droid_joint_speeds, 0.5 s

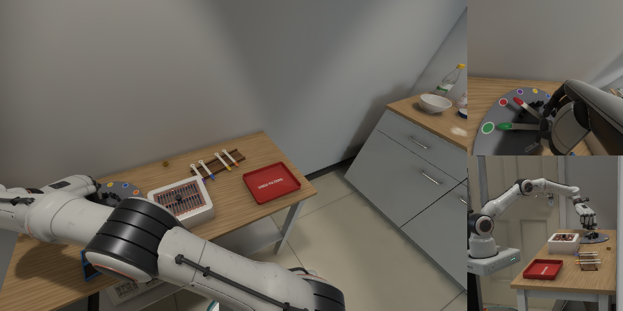R joints -73 53 53 -71 101 75, 414 634 49, 5 -4 -100, 90 -43 6, 0, tips 26 52 154, 26 79 157, 9 64 89, -15 60 80, -31 59 72. Torso joints 362. Base. Camera 22 155 671, 70 -4 -71, -6 -100 0

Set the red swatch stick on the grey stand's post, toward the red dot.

[0.00, -0.01, 0.07, 0.04, -0.11, 0.07, 1.00, 0.000, 0.000, 0.000, 0.000, 0.000, 0.000, 0.000, 0.000, 0.000, 0.000, 0.000, 0.000, 0.000, 0.000, 0.000, 0.000, 0.000, 0.000, 0.000]
